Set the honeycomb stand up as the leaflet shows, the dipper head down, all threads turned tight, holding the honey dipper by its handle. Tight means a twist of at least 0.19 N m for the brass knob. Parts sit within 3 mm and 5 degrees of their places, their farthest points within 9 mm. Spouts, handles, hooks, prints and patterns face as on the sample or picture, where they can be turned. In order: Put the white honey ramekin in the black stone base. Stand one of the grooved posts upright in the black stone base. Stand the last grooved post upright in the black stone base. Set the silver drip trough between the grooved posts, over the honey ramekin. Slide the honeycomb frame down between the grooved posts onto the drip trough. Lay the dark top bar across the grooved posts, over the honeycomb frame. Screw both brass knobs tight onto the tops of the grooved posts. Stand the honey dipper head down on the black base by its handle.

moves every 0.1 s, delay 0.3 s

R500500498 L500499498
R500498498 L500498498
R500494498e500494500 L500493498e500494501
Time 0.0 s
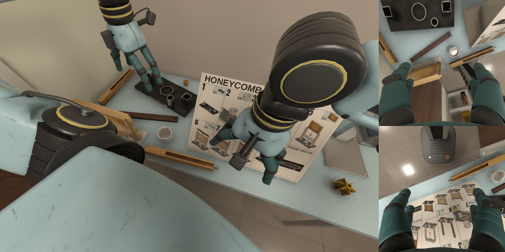C557 R530579286500600500424500565112t519434631i519566631m481566631r481434631e596536248 L465570342500600500576500435112t519566631i519434631m481434631r481566631e402521299

R500487499e500488500 L500487499e500488501
R500480499e500480500 L500480499e500480501
R500474498e500475500 L500474498e500475501
R500467498e499470500 L500467498e501471501
R500465498e499469500 L501464498e501470501
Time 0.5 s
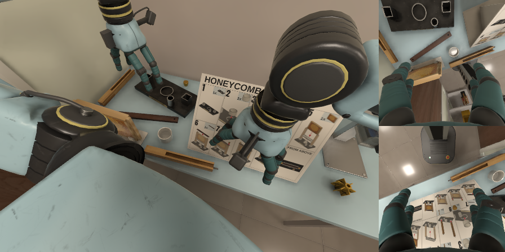C557 R530579286500600500424500565112t519434631i519566631m481566631r481434631e596535248 L465570342500600500576500435112t519566631i519434631m481434631r481566631e402520299

R500467499e499470500 L500466498e501471501
R500469499e499471500 L500469498e500472501
R500472499e500472500 L500472499e500472501
R500472498e500472500 L500472499e500472501
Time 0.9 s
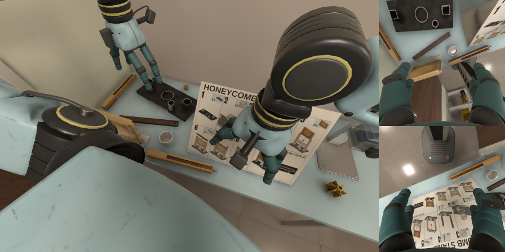C557 R530578286500600500424500565112t519434631i519566631m481566631r481434631e595534248 L465569342500600500576500435112t519566631i519434631m481434631r481566631e402520299

R501472498e500473500 L500472498e500472501
R501471498e500472500 L500471498e500472501
R501471498e500472500 L500470498e500471501
R500471498e500471500 L500471498e500470501
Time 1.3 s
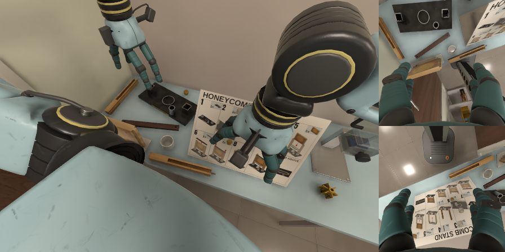C557 R530578286500600500424500565112t519434631i519566631m481566631r481434631e595534248 L465569342500600500576500435112t519566631i519434631m481434631r481566631e402520299

R500471498e500470500 L500470498e500470500
R500470498e500471500 L500470498e500470500
R500471498e500471500 L500470498e500471501
R500470498e500471500 L501470498e500471501
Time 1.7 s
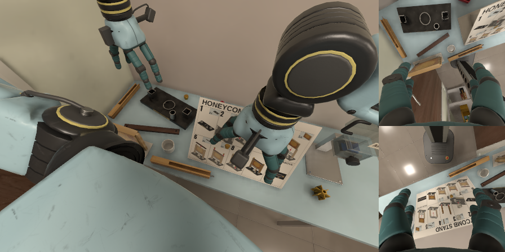C557 R530578286500600500424500565112t519434631i519566631m481566631r481434631e596534248 L465569342500600500576500435112t519566631i519434631m481434631r481566631e402520299

R500471499e500471500 L501471498e500471501
R500474499e500472500 L500473498e500471501
R500479498e500476501 L500478498e500473500
R500486498e500483500 L500485498e500481500
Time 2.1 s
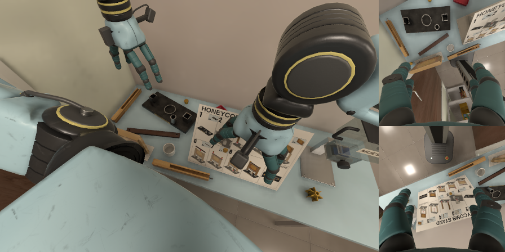C557 R530578286500600500424500565112t519434631i519566631m481566631r481434631e596535248 L465569342500600500576500435112t519566631i519434631m481434631r481566631e402521299

hold
hold
hold
hold
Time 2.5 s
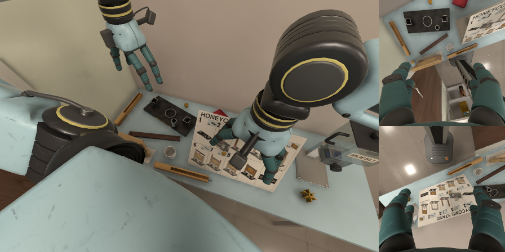C557 R530579286500600500424500565112t519434631i519566631m481566631r481434631e596536248 L465570342500600500576500435112t519566631i519434631m481434631r481566631e402521299

L501508497t500495500i500505500m500505500r500495500
L503519495t500488500i500512500m500512500r500488500
L505538493500499500500t500488500i500512500m500512500r500488500
L507554491t500489500i500511500m500511500r500489500
